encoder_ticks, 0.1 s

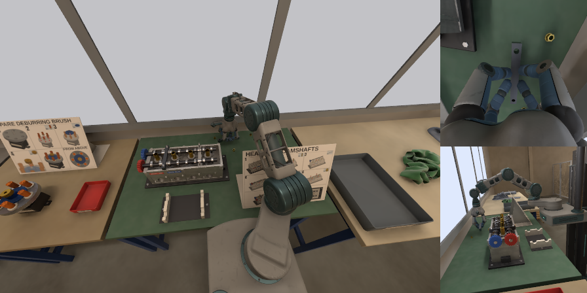R joints 30 -44 49 69 1 61 49, 681 35 61, 0 -1 -100, 81 -58 0, 20, tips 0 -16 156, 24 0 156, 0 23 155, -18 0 154. Torso joints 574. Base. Head -6 49. Camera 18 155 743, 66 -7 -75, -10 -99 0
2385,1551,2610,2837,2054,2746,2607,20,0,-16,156,24,0,156,0,23,155,-18,0,154,574,0,0,2048,1982,2602

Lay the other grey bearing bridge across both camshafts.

2404,1503,2545,2843,2056,2805,2549,4,0,8,141,-14,-1,131,1,-10,134,11,-1,135,573,0,0,2048,1980,2602
